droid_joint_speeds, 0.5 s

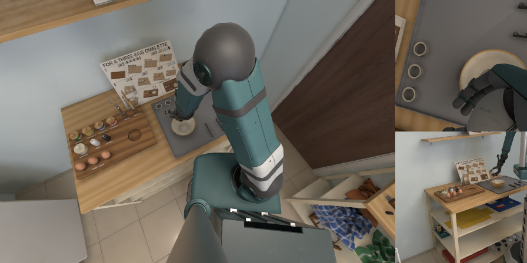R joints -48 32 132 -12 134, 379 370 1030, 18 84 -51, 29 -54 -79, 30, tips 15 24 124, 21 69 125, 4 70 125. Torso joints 800. Base. Camera -2 179 1727, 39 4 -92, 10 -100 0

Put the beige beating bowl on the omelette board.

[0.06, -0.08, 0.09, 0.40, 0.48, 0.68, 0.000, 0.000, 0.000, 0.000, 0.000, 0.000, 0.000, 0.000, 0.000, 0.000, 0.000, 0.000, 0.000]
